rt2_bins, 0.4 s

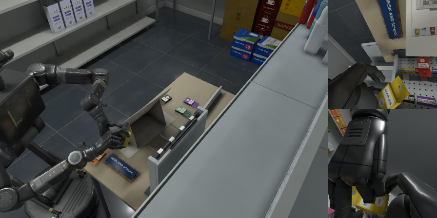R 622 20 319, 76 51 -41, 12 51 85, 45, tips 14 17 124, 23 77 125, 6 77 125, -10 43 56, -22 41 51. L 591 50 302, 99 -8 -9, 12 52 84, 64, tips 15 -7 124, 24 -86 125, 7 -86 126, -10 -40 66, -21 -39 60. Base. Camera 1029 -619 1279, -22 66 -71, 95 32 0

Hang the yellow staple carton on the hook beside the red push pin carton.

0 128 128 128 128 128 128 175 128 128 128 128 128 128 128 128 128 128 128 128 128 128 128 144 127 126 127 128 127 85 128 128 128 128 128 128 128 128 128 128 128 128 128 128 128 128 128 128
